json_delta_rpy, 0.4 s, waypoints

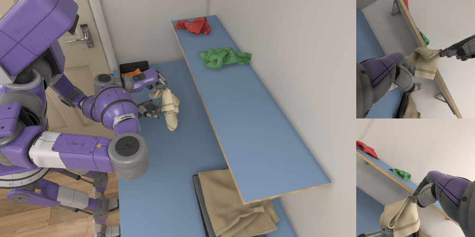R 497 31 1115, 63 10 -77, 76 12 64, 0, tips 14 42 123, 17 54 124, 7 45 63, -10 43 56. L 468 6 999, 62 -77 17, -78 -63 0, 11, tips 15 -28 124, 15 -65 125, 6 -44 74, -10 -40 66. Base. Camera 416 -625 1700, 13 64 -76, 97 -23 -3

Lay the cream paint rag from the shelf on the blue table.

{"right": {"position": {"x": -0.1, "y": -0.7, "z": 0.6}, "thumb": {"thumb_x": 6.3, "thumb_y": 34.2, "thumb_z": -19.9}, "index": {"index_x": 6.7, "index_y": -33.4, "index_z": -21.0}, "middle": {"middle_x": 0.0, "middle_y": 0.0, "middle_z": -0.1}, "ring": {"ring_x": 0.0, "ring_y": 0.0, "ring_z": -0.1}}, "left": {"position": {"x": -0.1, "y": 0.5, "z": 7.4}, "rotation": {"roll": 0.0, "pitch": 0.1, "yaw": -0.1}, "thumb": {"thumb_x": 0.1, "thumb_y": -0.6, "thumb_z": 0.5}, "index": {"index_x": 0.2, "index_y": -0.2, "index_z": 1.0}, "middle": {"middle_x": -0.2, "middle_y": 0.4, "middle_z": 0.1}, "ring": {"ring_x": 0.0, "ring_y": 0.4, "ring_z": 0.0}}, "base": {"forward": 0.1, "left": 0.2, "turn_left": 0.0}}
